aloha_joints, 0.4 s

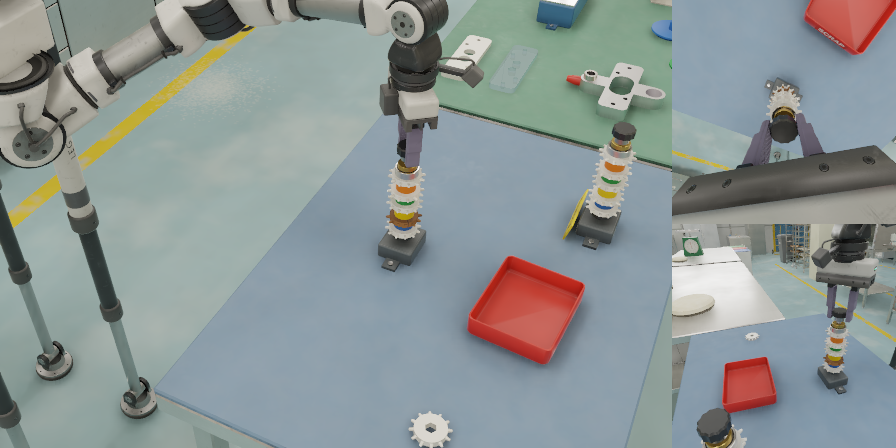R joints -54 116 92 62 66 100 -49, 811 215 205, 0 0 -100, 63 -78 0, 33. Torso joints 535. Camera 1188 -714 936, -36 66 -66, 88 47 0
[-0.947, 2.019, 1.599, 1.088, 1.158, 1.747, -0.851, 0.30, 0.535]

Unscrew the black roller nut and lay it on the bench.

[-0.947, 2.057, 1.666, 1.087, 1.085, 1.711, -1.751, 0.00, 0.534]
